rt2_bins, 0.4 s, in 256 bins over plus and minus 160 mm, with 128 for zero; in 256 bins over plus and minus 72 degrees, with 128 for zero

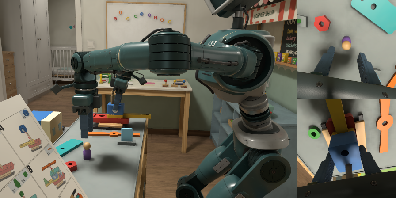R 482 -9 101, 21 1 -98, -9 100 -1, 48. L 498 295 101, -1 0 -100, 8 -100 0, 46. Base. Camera 228 1005 391, 11 -96 -24, -99 -13 3

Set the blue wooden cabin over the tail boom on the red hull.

0 128 127 128 128 128 128 119 128 128 128 128 128 128 149 128 128 128
